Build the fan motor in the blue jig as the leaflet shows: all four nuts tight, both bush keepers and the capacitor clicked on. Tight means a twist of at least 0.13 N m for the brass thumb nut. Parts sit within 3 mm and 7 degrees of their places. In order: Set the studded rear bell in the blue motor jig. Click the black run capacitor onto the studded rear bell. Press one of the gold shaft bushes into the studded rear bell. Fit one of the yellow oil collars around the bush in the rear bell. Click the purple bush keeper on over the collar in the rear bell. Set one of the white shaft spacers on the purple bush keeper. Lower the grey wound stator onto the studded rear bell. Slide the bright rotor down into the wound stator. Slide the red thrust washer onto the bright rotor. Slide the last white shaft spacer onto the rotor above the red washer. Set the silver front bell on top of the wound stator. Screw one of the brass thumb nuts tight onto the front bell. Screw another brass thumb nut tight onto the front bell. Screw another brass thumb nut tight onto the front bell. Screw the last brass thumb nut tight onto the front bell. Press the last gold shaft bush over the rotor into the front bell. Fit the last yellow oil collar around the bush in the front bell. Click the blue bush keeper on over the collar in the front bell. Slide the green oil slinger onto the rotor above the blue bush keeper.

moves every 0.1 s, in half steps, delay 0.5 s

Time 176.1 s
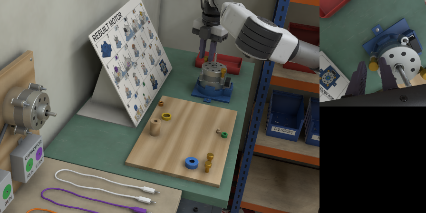C531 R551657590500600500587501451024e567598501

R498500500500536500500
R498500500500572500500e490528500
R498500502500600500500
R498500502500608500500
R498500502500590500500
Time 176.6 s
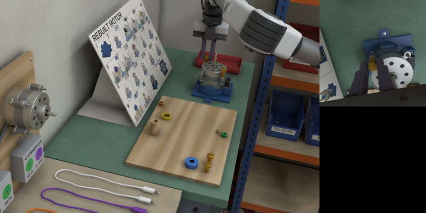C531 R552657589500600500598500482016e569595501

R498500502500562500500
R498500502500546500500
R498500502500544500500
R498500502500544500500
R498500502500548500500
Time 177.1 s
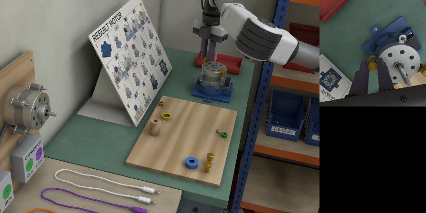C531 R551657589499600500571500429016e567600501

R498500502500574500500
R498500502500604500500
R498502502500620500500e490534504
R498502502500618500500
R498502502500592500500
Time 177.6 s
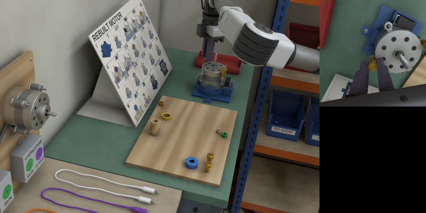C531 R551657589499600500533500405016e566603501

R498502502500564500500
R498502502500546500500
R498502502500542500500
R498502502500542500500
R498502502500548500500
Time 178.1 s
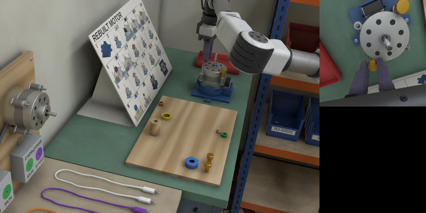C531 R551657589499600500451500413016e564609501

R498502502500574500500
R498500502502604500500e500504498
R498502502502620500500e502494498
R498502502502618500500
R498502502502592500500
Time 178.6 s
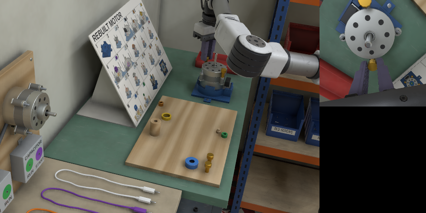C531 R551657589500600500418500443016e563612501

R498500502500564500500
R498500502500548500500
R498500502500542500500
R498500502502542500500
R500500500500496500500
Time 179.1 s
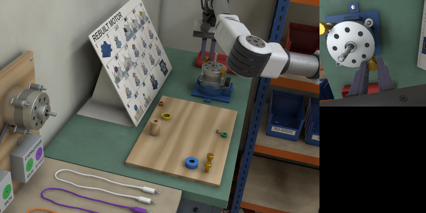C531 R551657589499600500403499524016e563612501

hold
hold
hold
hold
R500500500500524500500
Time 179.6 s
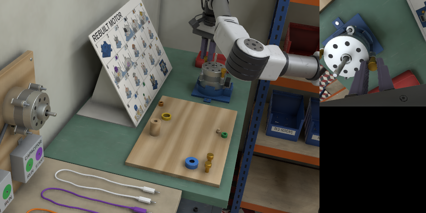C531 R551657589499600500423499564016e563614501

R500500500500546500500e502490500
R500500500500558500500e504480499
R500500500500556500500
R500500500500544500500
R500500500500530500500
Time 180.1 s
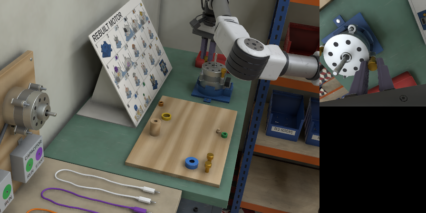C531 R551657589499600500418499557016e563614501

R500500500500522500500
R500500500500520500500
R498500500500520500500
R498500500500520500500
hold
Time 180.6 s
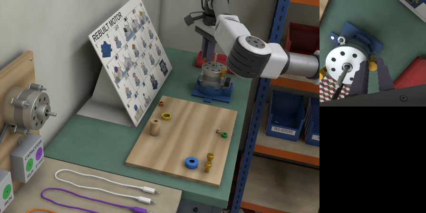C531 R551657589499600500450499587017e563612501

R498500500500506500500
hold
hold
R500500500500500500500
hold
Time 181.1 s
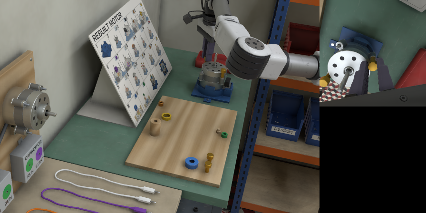C531 R551657589499600500465500594016e563613501

hold
hold
hold
R500500500500500500510
R500500500500500500509
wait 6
R500482500
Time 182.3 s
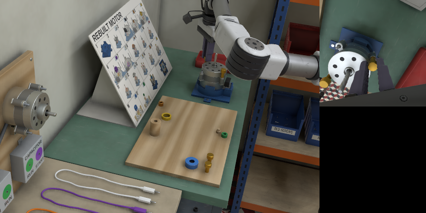C531 R551657589499600500466500594021e563613501

R500460498500498500500e508462499
R498438488500492500500e517434493
R497428470500486500500e523440476
R497440432500476500500e531462442
R496462397500466500505
R492482376500458500500
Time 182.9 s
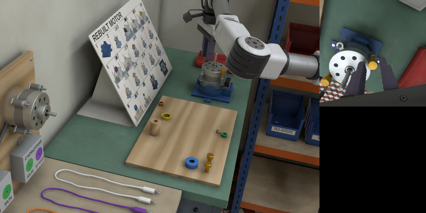C531 R551655589499600500466500594025e563613501

R492494372500454500500
R493500369500450498500
R493500369500448498500
R493500369500446500500
R493500369498444500500
